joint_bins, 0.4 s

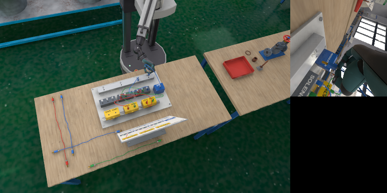R joints 36 68 51 -98 51 -1, 652 -250 914, 86 -33 -38, 33 94 -6, 0, tips 18 38 104, 20 56 103, 7 33 71, -8 29 64, -17 31 57. Torso joints 708. Base. Camera 1406 -709 2276, -38 23 -90, 35 93 9

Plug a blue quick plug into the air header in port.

127 128 129 128 127 128 0 128 128 128 128 128 128 128 128 129 128 128 128 128 128 128 128 128 128 128
